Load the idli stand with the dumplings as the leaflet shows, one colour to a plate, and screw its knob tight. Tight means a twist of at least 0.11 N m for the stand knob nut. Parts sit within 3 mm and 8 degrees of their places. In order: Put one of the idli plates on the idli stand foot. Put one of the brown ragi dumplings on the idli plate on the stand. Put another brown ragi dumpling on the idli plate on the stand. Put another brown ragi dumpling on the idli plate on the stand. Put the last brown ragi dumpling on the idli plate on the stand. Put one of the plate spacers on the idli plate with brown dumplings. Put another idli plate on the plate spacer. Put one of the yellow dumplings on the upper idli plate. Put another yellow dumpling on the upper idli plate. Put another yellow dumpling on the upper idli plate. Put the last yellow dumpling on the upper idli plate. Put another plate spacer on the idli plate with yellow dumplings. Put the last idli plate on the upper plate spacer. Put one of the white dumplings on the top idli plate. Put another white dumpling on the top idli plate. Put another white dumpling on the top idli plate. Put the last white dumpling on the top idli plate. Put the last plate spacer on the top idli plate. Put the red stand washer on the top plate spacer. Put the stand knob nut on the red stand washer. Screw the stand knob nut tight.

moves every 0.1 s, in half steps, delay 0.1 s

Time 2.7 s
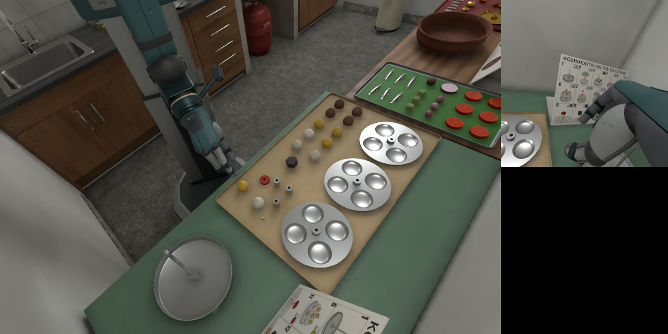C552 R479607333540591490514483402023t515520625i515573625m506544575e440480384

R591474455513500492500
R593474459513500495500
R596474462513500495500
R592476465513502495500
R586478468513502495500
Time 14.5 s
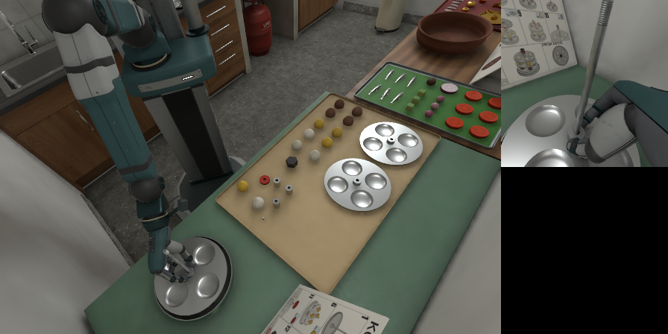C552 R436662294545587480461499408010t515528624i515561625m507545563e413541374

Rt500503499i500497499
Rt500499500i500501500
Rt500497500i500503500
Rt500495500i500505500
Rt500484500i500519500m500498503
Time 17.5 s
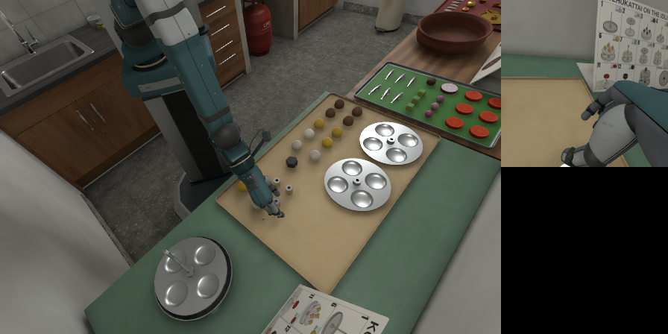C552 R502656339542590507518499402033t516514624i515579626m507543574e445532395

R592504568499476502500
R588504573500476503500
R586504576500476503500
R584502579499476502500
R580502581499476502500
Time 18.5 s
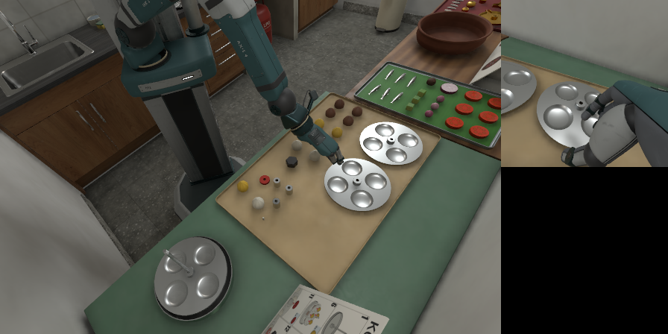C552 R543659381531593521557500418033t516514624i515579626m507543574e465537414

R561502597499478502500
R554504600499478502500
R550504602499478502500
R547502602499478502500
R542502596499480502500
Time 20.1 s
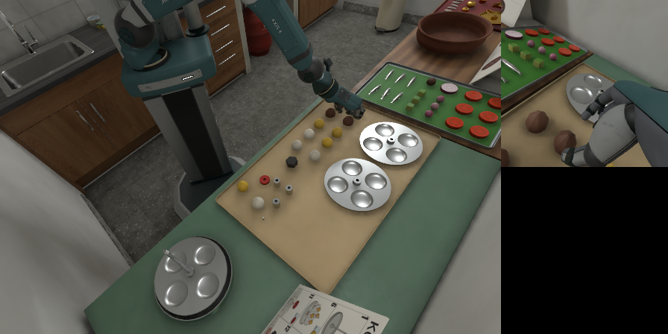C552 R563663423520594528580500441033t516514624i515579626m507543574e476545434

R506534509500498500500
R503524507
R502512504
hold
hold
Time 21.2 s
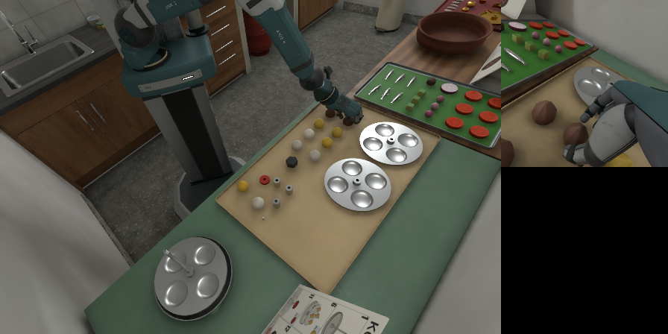C552 R564670425520594528581500441024t516519625i515572626m507543574e478549434

Rt500504500i500494500
Rt500504500i500494500
Rt499502499i500496499
Rt500506499i501493498m500500499
Rt500511498i501490497m500500497
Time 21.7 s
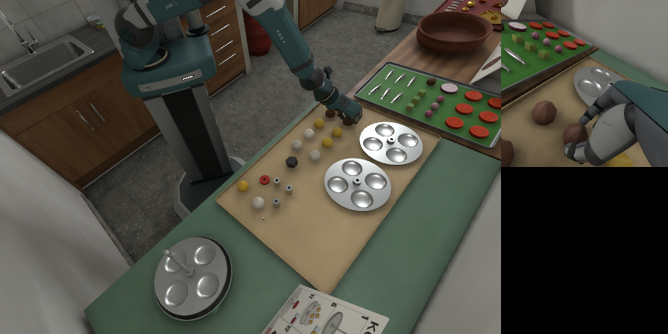C552 R564670425520594528581500442020t515521624i515568626m507543574e478549434

Rt501511498
Rt501512498i501490498m500500497
R500490500m500500497
R500472500m500500497
R498448496m500500497
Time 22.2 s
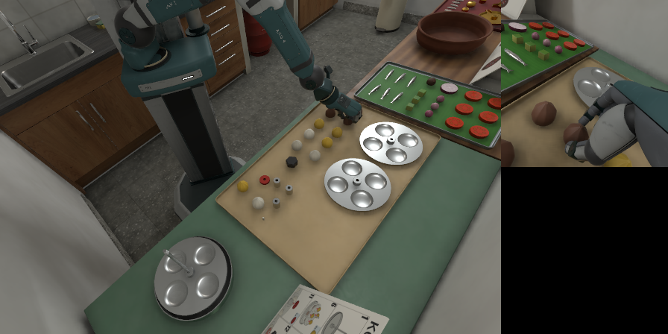C552 R564667425520594528581500441016t516524624i515566625m507544569e478548434

R495428487500502500500
R485432462500508500500m500500497
R473452431500512500500
R462476409500516500500m500500497
R454492399500518500500t500511498i501489497m500501498
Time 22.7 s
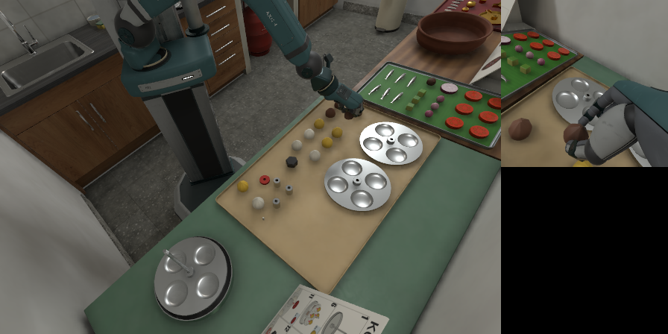C552 R559654412523594526576500435015t516525624i515565625m507544565e471536429

R450498398500520500500
R446500400500520500500
R440502401500520500500
R438502401500520500500
R434500404500520500500
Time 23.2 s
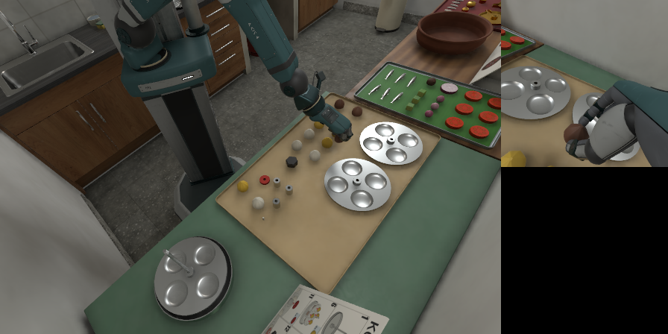C552 R545654386527594522563500422014t515526624i515565625m507545563e465534418

R429500407499520502500
R426500411499520502500
R422502413500520500500
R420500416500522500500
R416500418500522500500
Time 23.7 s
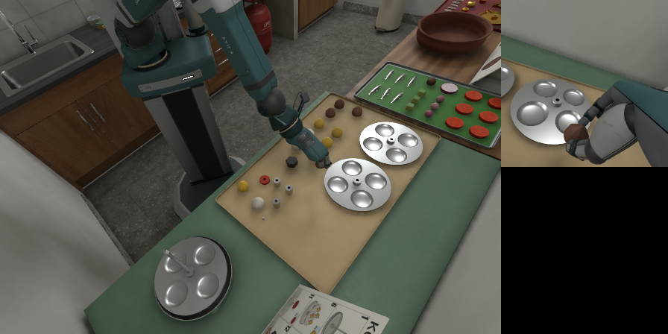C552 R526654363531594516547500412014t515526624i515565625m507545563e456531407

R414500421500520500500
R410502426499520502500
R408502429500522500500
R404500434500522500500
R402500438500522500500
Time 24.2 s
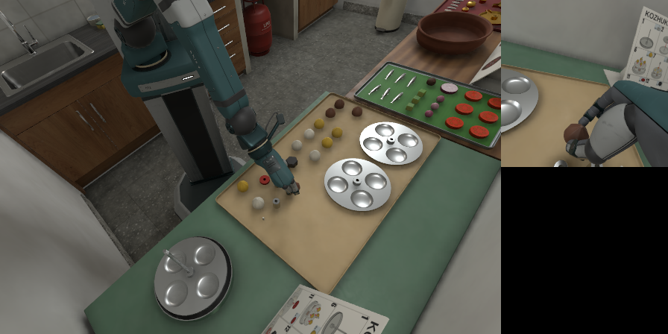C552 R503654345533594510529500404014t515526624i515565625m507545563e446529398

R400500441499522502500
R396502446500522503500
R393502451502522501500
R392500455500522500500
R391500459499522502500
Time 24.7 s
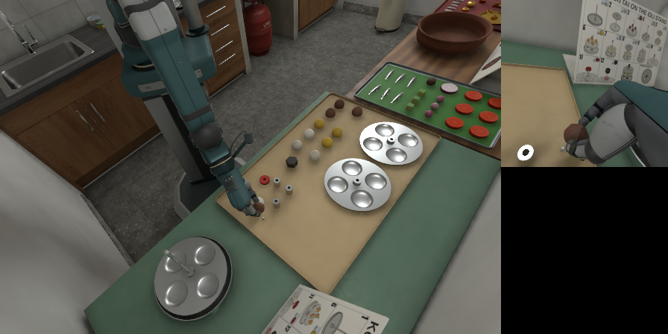C552 R477654331534594503509500400014t515526624i515565625m507545563e433527391

R389500463499522502500
R388500467500524500500
R387502473500524500500
R385502479500524500500
R388500474499522502500
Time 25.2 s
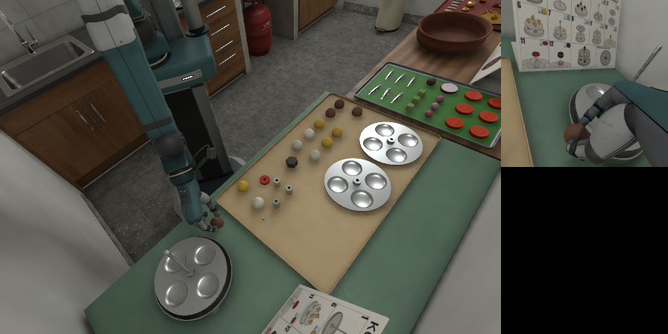C552 R448655323534594496488500401014t515526624i515565625m507545563e420525387

R395500462499522502500
R418502439500518500500
R452500412500512500500
R478500393502508501500
R487500387
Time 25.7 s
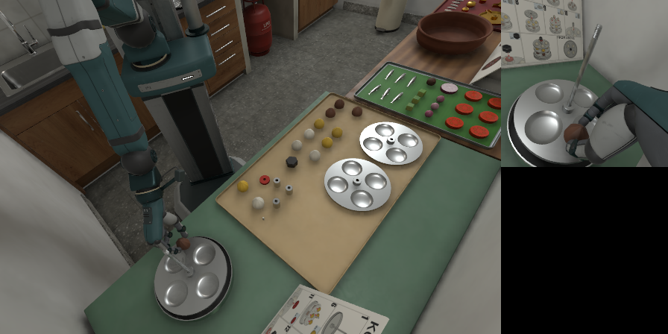C552 R432655305533594492474501403014t515526624i515565625m507545563e411530381

R489502391499504502500
R490506400497504500500
R493516424
R495526459
R496526485
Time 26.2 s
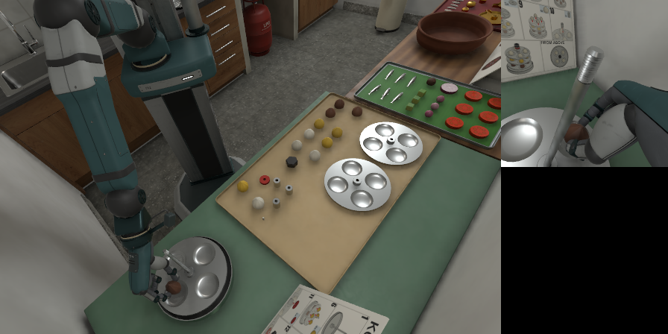C552 R430658283532594491471500404014t515526624i515565625m507545563e410542373

hold
hold
hold
R502504501
R502508501
R502508501
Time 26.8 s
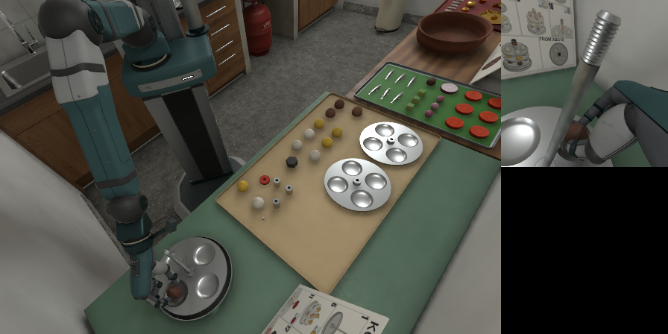C552 R430660283533594490471500404014t515526624i515565625m507545563e410545372

R500506500
hold
hold
hold
R500500500t500505499i501495499
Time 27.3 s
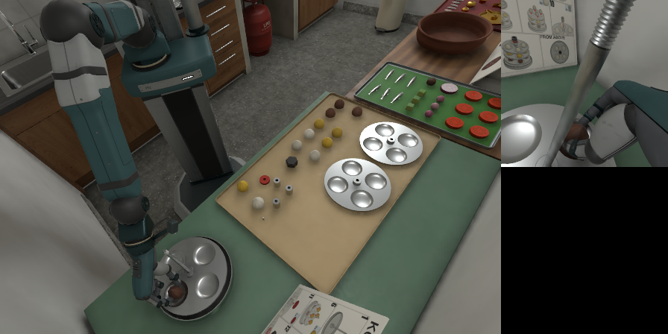C552 R430662283533594490471500404014t515526624i515565625m507545563e410545372

Rt501500500i500499500
Rt500498500i500502500
Rt500496500i500504500
Rt500494500i500508500m500500502
Rm500500506
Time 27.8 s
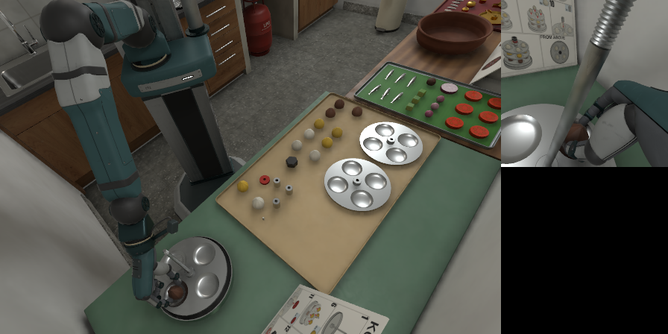C552 R430662283533594490471500404020t515522624i515569625m507545563e410545372

Rt500498500i500504500m500498507
Rm499499507
R500496500m499500505
R500488500
R500482500t500501500m500500502
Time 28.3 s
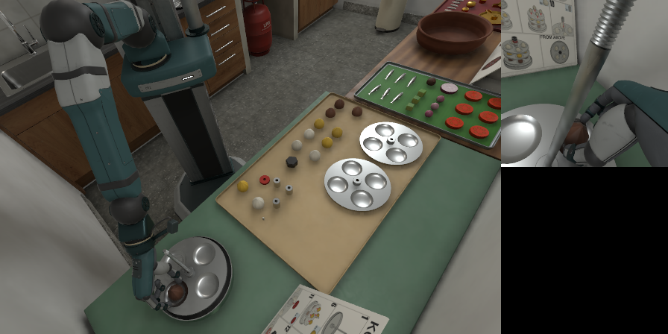C552 R430661283533594490471500404025t515519624i515574626m506543573e410544372

R500482500
R500486500
hold
hold
hold
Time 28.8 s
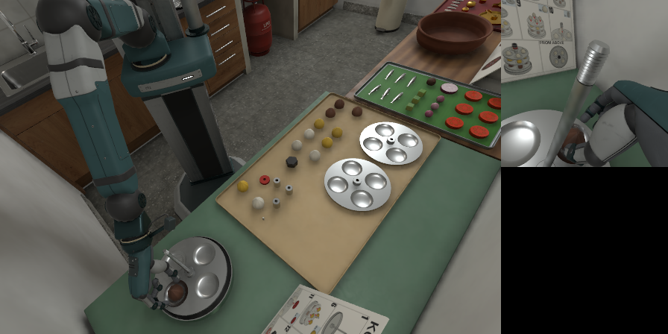C552 R430658283533594490471500404024t516520624i515574626m506543574e410542373

R500484500t499505500i500494500
R499470504
R495470524501494506500t500505500i500494500
R492482546503486512500i500497499
R489504563503482517500t501507499i501493499m500500498
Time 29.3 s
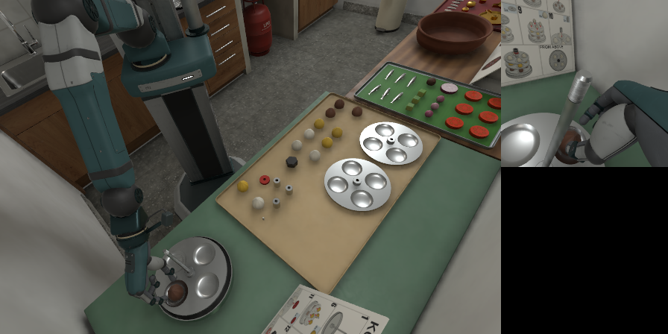C552 R429653286530595491474499403016t515525624i515569626m506543574e409536377

R488526572504478518500t500501500i500497500m500501500
R489538563506480516500t500504499i500495499m500500499
R492540549503484512500t499498500i499503500m500500501
R496538529503492507500t500498500m500500501
R499530512
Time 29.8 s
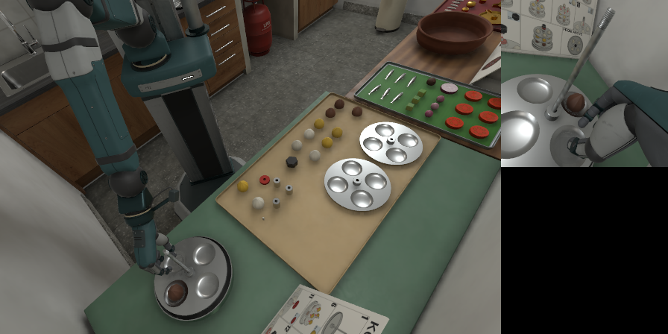C552 R426660302518598498490500400011t515528624i515565625m506543573e409535377

R498518499
R497506493
R496500492
R495500494
R496500492
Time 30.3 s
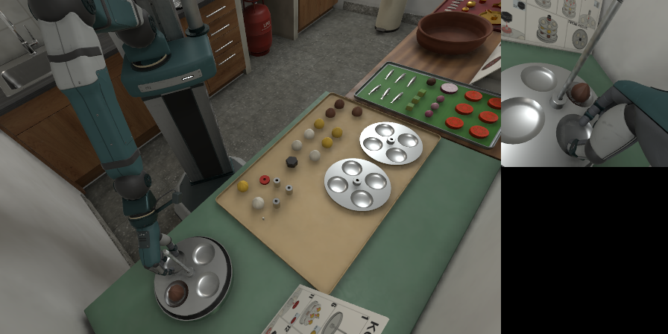C552 R425664301517598498490500400014t515527624i515567625m506543574e409537376

R495500489
R493500485500502500500
R493500483
R495500479
R497500480
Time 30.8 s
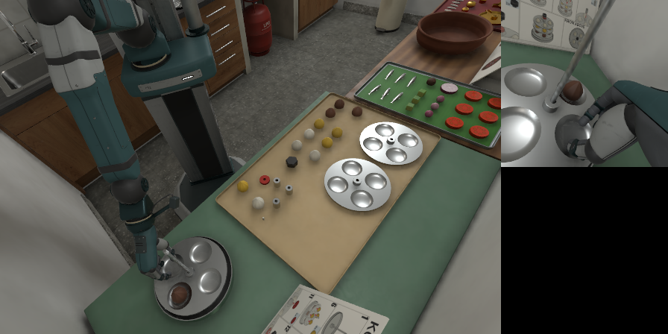C552 R424664298517599498489500401014t515527624i515567625m506543574e408539375

R499500484
R499498487
R499500492
R499500494
R501500496
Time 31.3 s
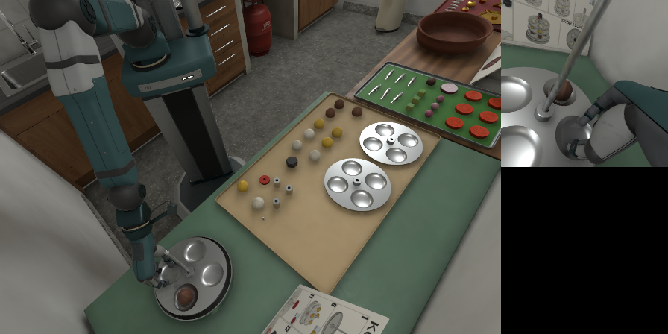C552 R423663294517599498489500401014t515527624i515567625m506543574e408540374

R501500496
hold
hold
R500482503t500493500i500508500
R505464511t500488500i500515500
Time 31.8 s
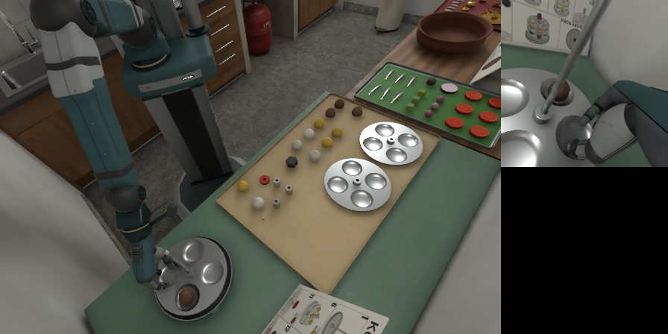C552 R424663294517599498489500401014t515526624i515567625m506543574e408539375

R518454537500496500500i500511500
R534454566500492500500i500505500
R548460584500490500500
R560468585501488498500
R579482569501484498500
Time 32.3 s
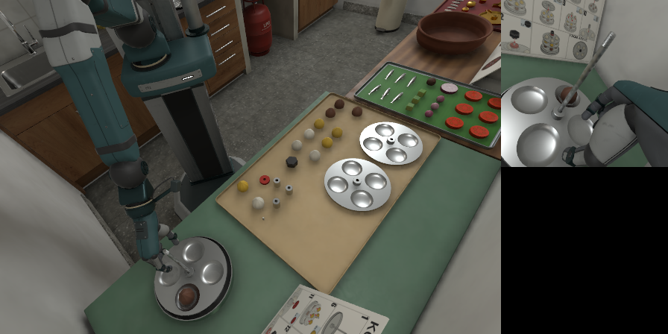C552 R431652308517598499495500400032t515515624i515580625m506543574e412525384

R599494551500482497500
R611502537501482496500
R613504534501482496500
R612506536501482496500
R611508540501484496500
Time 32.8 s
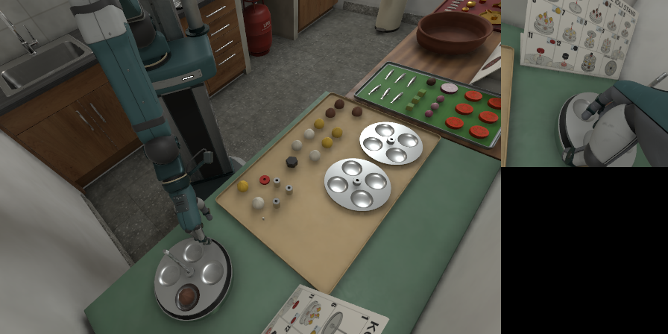C552 R457651320520598501511499401032t515515624i515580625m506543574e425525389

R609506543502484494500
R608504548501484496500
R604506554501482496500
R601508558501482496500
R601506562502484494500
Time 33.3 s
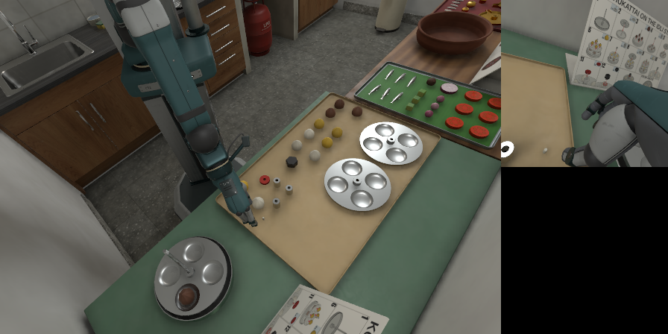C552 R484653332523597506527500404032t515515624i515580625m506543574e438527393

R598504565502484494500
R593506569501482496500
R590506574501482496500
R587506577502484494500
R585506580502484494500
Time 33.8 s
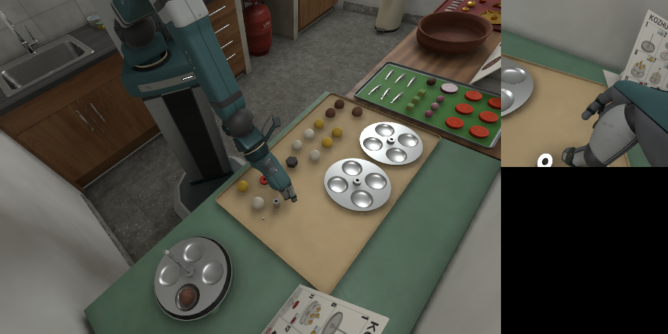C552 R508655349526596511541499409032t515515624i515580625m506543574e450530401

R583506584502484494500
R579506586502482497500
R575506591502482497500
R571504593503484495500
R566504596503484495500
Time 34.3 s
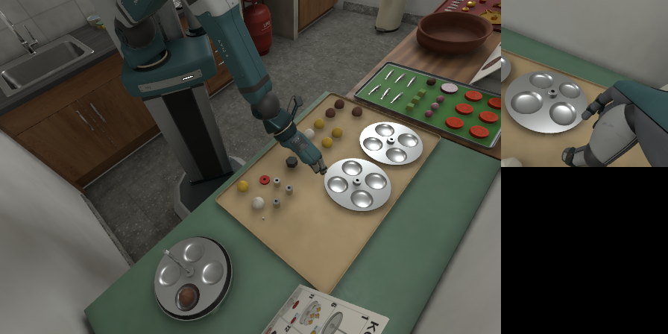C552 R529656371527595517555499416032t515515624i515580625m506543574e460532411

R562506599503484495500
R558506601503484495500
R556506601502484497500
R552506603502484497500
R547506607504484498500
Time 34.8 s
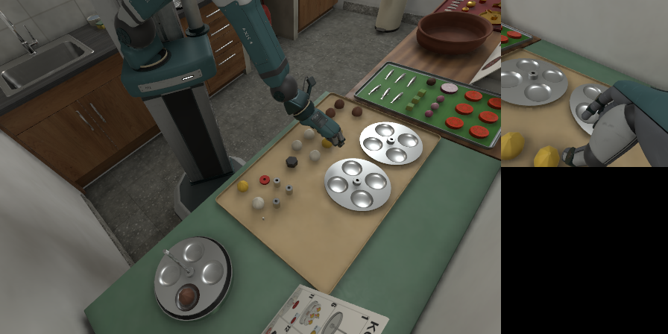C552 R544658397527593523567499425032t515515624i515580625m506543574e468535423

R543506609504484498500
R540504609503484495500
R536504612503484495500
R529506611504484498500
R523506605504486498500
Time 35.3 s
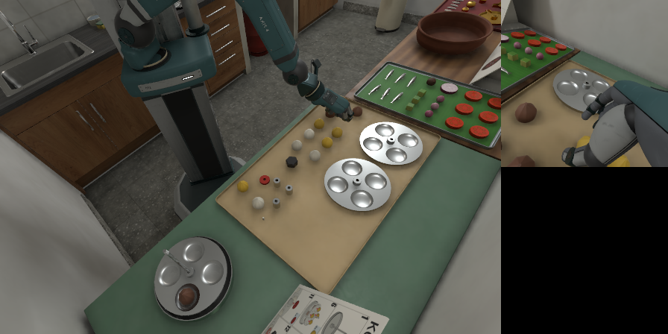C552 R555659425526592530577499436032t515515624i515580625m506543574e473537436

R519504594504486498500
R513502575503490500500
R508502557503492500500
R504502532
hold
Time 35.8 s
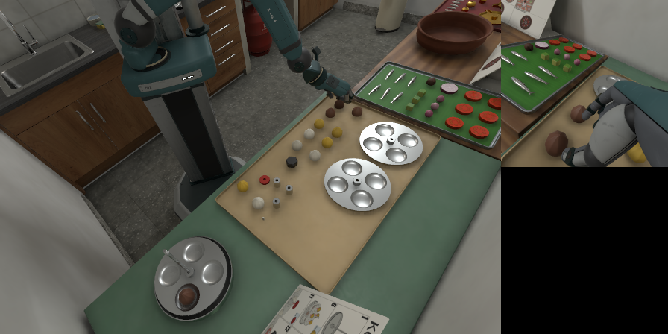C552 R559660445523591535583500444032t515515624i515580625m506543574e475539444

hold
hold
R501508506
R504520508500498500500
R507532510
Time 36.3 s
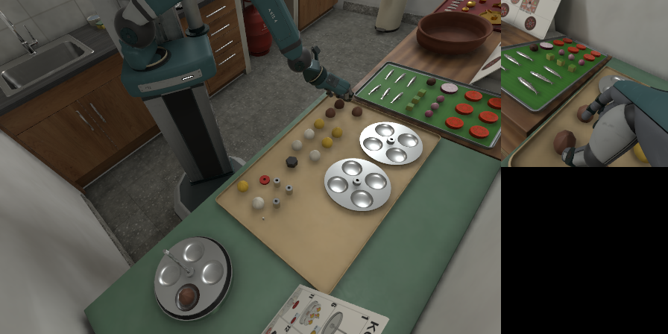C552 R559662446523591535583500445032t515515624i515580625m506543574e476540444

R508538513500498500500
R506532512
R504522508498498499500
R502512504
hold
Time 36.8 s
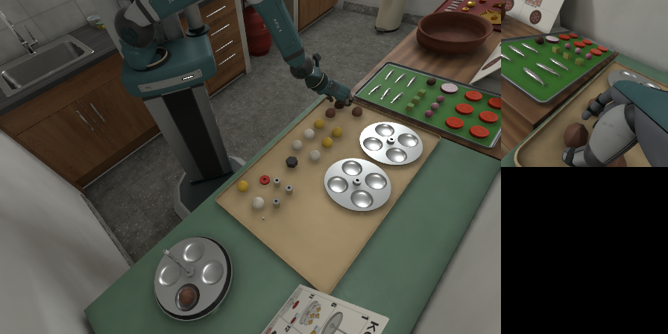C552 R561669449523591535584500446032t515515624i515580625m506543574e479547445

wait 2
Rt500505500i500495500
hold
Rt500505500i500495500
Rt500504500i500495500
Rt500503500
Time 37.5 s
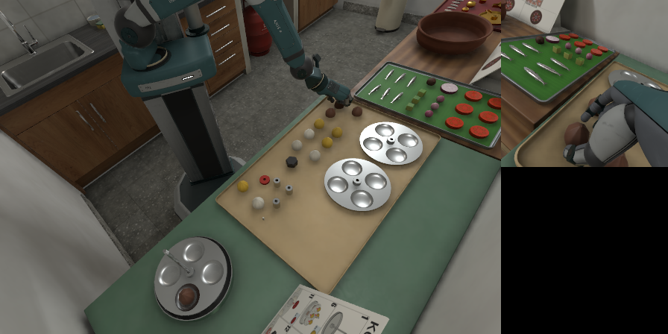C552 R561670449523591536584500446025t515520624i515575625m506543574e479547445

Rt500503500i500496500
Rt500503500i500496500
Rt500503500i500496500
Rt499500500i500499500
Rt500504499i501496499m500500499
Rt500508498i501492498m500500497
